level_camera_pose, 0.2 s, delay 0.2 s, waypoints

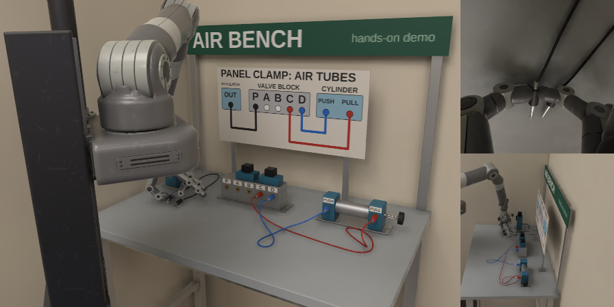R -224 562 1397, 14 99 0, 99 -14 3, 7, tips 0 -19 156, 30 116 164, 0 11 158, -30 116 164. Base. Camera 577, -1 28 96, 100 3 0
R444640599514599500599486503007t500500500i500500500m500500500r500500500 B500500500

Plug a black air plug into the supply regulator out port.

R444638599514599500599486502000t500516492i500487509m500477486r500488508
